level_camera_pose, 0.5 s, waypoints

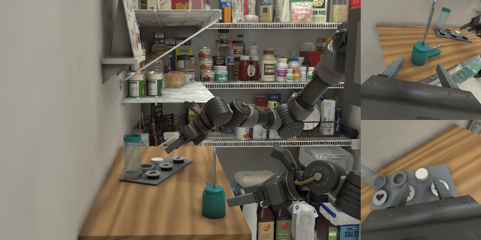R -26 341 1434, -71 64 27, 36 1 93, 62. L 145 353 981, -78 37 50, 54 0 84, 84. Camera 415, 0 17 99, 100 0 0
R493585608429564527536501593062 L536588495422537550554500584084

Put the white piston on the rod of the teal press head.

R480597614 L521593504
